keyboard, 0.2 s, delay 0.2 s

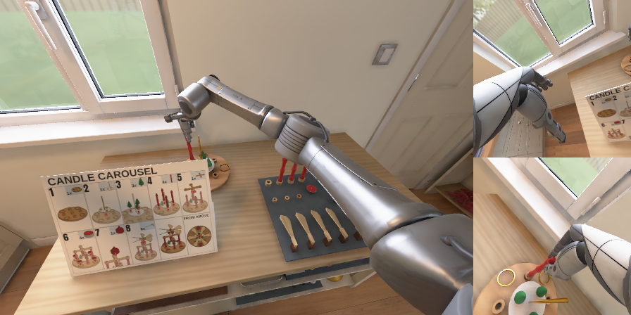R -203 434 623, -2 100 3, -49 -4 87, 5, tips 16 35 134, 17 64 136, 7 48 68, -11 47 60. L -538 162 233, 1 100 0, 41 0 -91, 104, tips 9 10 133, 25 -112 135, 6 -113 135, -11 -113 131. Base. Camera 1388, 0 66 75, 100 0 0

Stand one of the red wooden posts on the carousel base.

R> d1 f6 x5
